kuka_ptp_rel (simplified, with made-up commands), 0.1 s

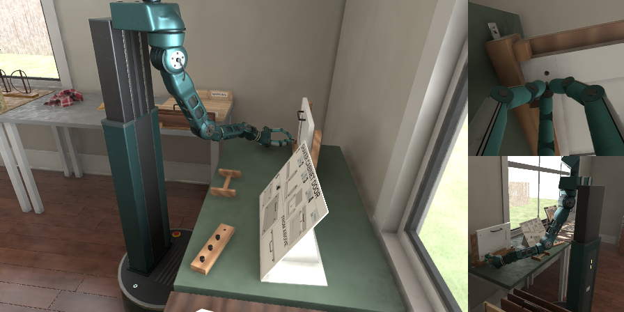R joints -65 20 60 -46 -29 102, 466 457 67, 98 22 0, 14 -63 77, 9, tips 0 -10 152, 12 7 152, -13 8 152. Torso joints 656. Base. Camera 688 -969 712, -30 83 -47, 94 35 2

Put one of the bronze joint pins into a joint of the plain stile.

PTP_REL {A1 0.12, A2 0.10, A3 -0.25, A4 -0.02, A5 0.18, A6 0.02}
GRIP(0.0)
